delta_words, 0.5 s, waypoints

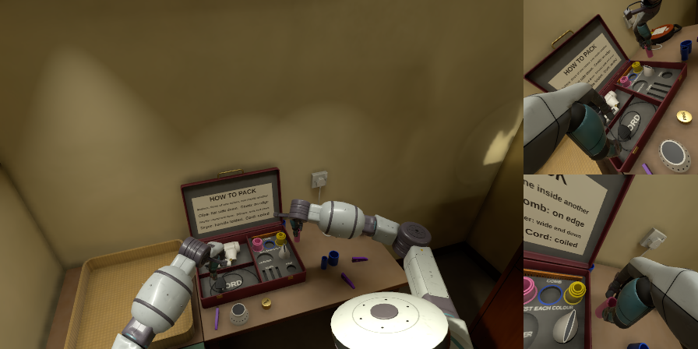R 135 1088 1098, 0 100 -1, 22 1 98, 20, tips 22 38 153, 30 79 155, 6 79 155. L -207 1021 825, -1 100 0, -17 -1 -99, 47, tips 21 -24 154, 30 -91 155, 6 -92 154. Base. Camera 1249, -2 57 82, 100 3 0

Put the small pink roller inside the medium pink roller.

R left 146 up 16 away 5 tipaway 1 ccw 1 close 15t501511497i500494498m500495498 L right 0 tipaway 0 close 1t500500500m500500500 B500500500
